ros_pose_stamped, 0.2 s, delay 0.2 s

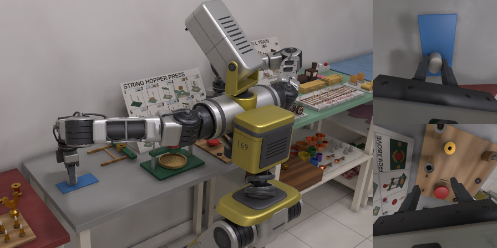R 390 -239 119, 0 0 -100, -86 -50 0, 68. L 427 433 27, 0 0 -100, -97 26 0, 28. Base. Camera -841 935 854, 71 -57 -42, -62 -79 3
right_pose: {position: {x: 0.3896, y: -0.2389, z: 0.1188}, orientation: {x: -0.867, y: 0.499, z: 0.000, w: 0.003}}
right_gripper: {position: 0.0678}
left_pose: {position: {x: 0.4269, y: 0.4327, z: 0.0275}, orientation: {x: 0.608, y: -0.794, z: 0.000, w: 0.002}}
left_gripper: {position: 0.0278}
base: {forward: 0.0000, left: 0.0000, turn_left: 0.000}

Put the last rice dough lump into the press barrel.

right_pose: {position: {x: 0.3897, y: -0.2388, z: 0.1188}, orientation: {x: -0.867, y: 0.498, z: 0.000, w: 0.002}}
left_pose: {position: {x: 0.4270, y: 0.4327, z: 0.0275}, orientation: {x: 0.608, y: -0.794, z: 0.000, w: 0.002}}
left_gripper: {position: 0.0303}
base: {forward: -0.0001, left: 0.0000, turn_left: 0.000}
